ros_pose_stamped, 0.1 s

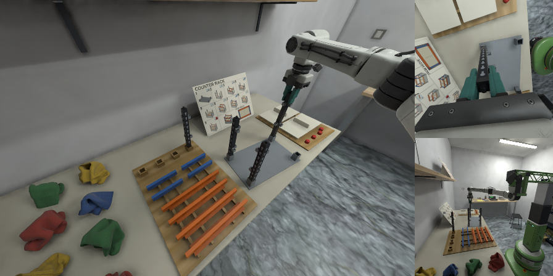R 767 -528 273, 1 0 -100, -99 16 -1, 24. Base. Head -37 43. Camera 508 145 595, 58 -44 -68, -60 -80 0
pose: {position: {x: 0.7670, y: -0.5278, z: 0.2732}, orientation: {x: -0.649, y: 0.760, z: -0.003, w: 0.001}}
gripper: {position: 0.0237}
base: {forward: 0.0000, left: 0.0000, turn_left: 0.000}
head: {pan: -0.649, tilt: 0.750}

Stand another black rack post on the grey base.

pose: {position: {x: 0.7668, y: -0.5284, z: 0.2597}, orientation: {x: -0.649, y: 0.761, z: -0.004, w: 0.001}}
gripper: {position: 0.0000}
head: {pan: -0.650, tilt: 0.747}
